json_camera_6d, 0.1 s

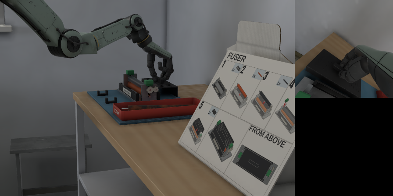R 50 -86 1897, -1 98 22, 95 -6 30, 8, tips 20 43 149, 31 70 150, 9 70 149, -13 48 75. Base. Camera 411, 1 -97 -22
{"arm": {"position": [0.050, -0.086, 1.897], "rotation": [-0.303, -0.212, 0.929, 0.953, -0.061, 0.297], "gripper": 0.008, "thumb": [0.020, 0.043, 0.149], "index": [0.031, 0.070, 0.150], "middle": [0.009, 0.070, 0.149], "ring": [-0.013, 0.048, 0.075]}, "base": [0.000, 0.000, 0.000]}

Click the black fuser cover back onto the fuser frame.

{"arm": {"position": [0.050, -0.086, 1.897], "rotation": [-0.304, -0.212, 0.929, 0.953, -0.061, 0.297], "gripper": 0.000, "thumb": [0.022, 0.067, 0.139], "index": [0.028, 0.056, 0.145], "middle": [0.008, 0.060, 0.144], "ring": [-0.013, 0.049, 0.072]}, "base": [0.000, 0.000, 0.000]}
